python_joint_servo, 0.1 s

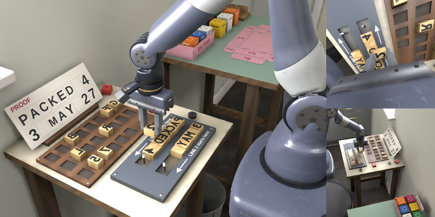R joints -11 29 106 -1 44 -78, 420 71 62, 1 -1 -100, 100 -1 1, 33. Torso joints 459. Base. Camera 37 655 607, 42 -71 -57, -86 -50 -1
arm.servo_j([-0.198, 0.510, 1.856, -0.010, 0.769, -1.359])
arm.gripper.move(0.033)
torso.move(0.459)
base.move(0.000, 0.000, 0.000)

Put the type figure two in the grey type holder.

arm.servo_j([-0.267, 0.439, 1.977, -0.006, 0.723, -1.293])
arm.gripper.move(0.025)
